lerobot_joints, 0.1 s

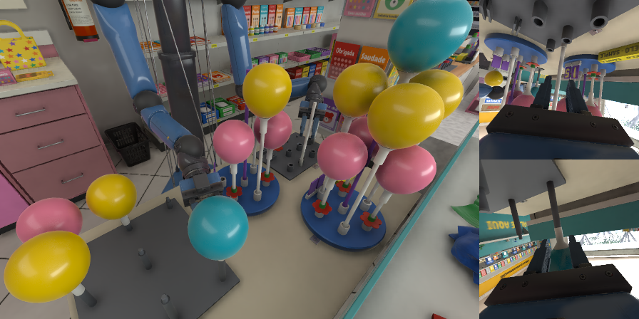R joints -15 21 73 -32 -28 33, 761 -90 902, 94 0 -33, 0 100 0, 38. L joints 44 4 105 57 -95 -71, 493 353 897, 64 -54 -54, 64 76 0, 30. Torso joints 646. Base. Camera 1042 -146 1314, -73 30 -62, 37 93 1
{"right_j1.pos": -15.0, "right_j2.pos": 21.4, "right_j3.pos": 73.4, "right_j4.pos": -31.5, "right_j5.pos": -28.2, "right_j6.pos": 33.5, "right_grip.pos": 40, "left_j1.pos": 43.7, "left_j2.pos": 3.7, "left_j3.pos": 105.1, "left_j4.pos": 57.0, "left_j5.pos": -95.2, "left_j6.pos": -70.8, "left_grip.pos": 32, "t1.pos": 646.5, "forward.pos": 0.0, "left.pos": 0.0, "turn_left.pos": 0.0}

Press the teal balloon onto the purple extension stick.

{"right_j1.pos": -14.5, "right_j2.pos": 24.5, "right_j3.pos": 67.6, "right_j4.pos": -33.4, "right_j5.pos": -25.7, "right_j6.pos": 35.7, "right_grip.pos": 40, "left_j1.pos": 43.7, "left_j2.pos": 3.7, "left_j3.pos": 105.1, "left_j4.pos": 56.9, "left_j5.pos": -95.1, "left_j6.pos": -70.8, "left_grip.pos": 32, "t1.pos": 646.5, "forward.pos": 0.2, "left.pos": 0.1, "turn_left.pos": 0.0}
